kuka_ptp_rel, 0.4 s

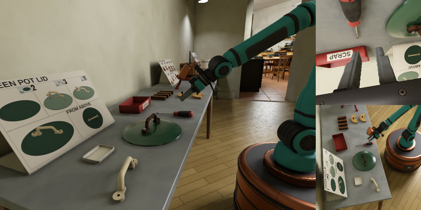R joints 22 -14 134 -23 12 27, 574 -229 105, 66 -36 -66, 47 88 0, 24. Camera 924 527 319, -27 -92 -28, -96 29 -5

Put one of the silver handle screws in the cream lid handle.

PTP_REL {A1 1.44, A2 2.74, A3 -4.19, A4 27.92, A5 7.83, A6 -35.14}
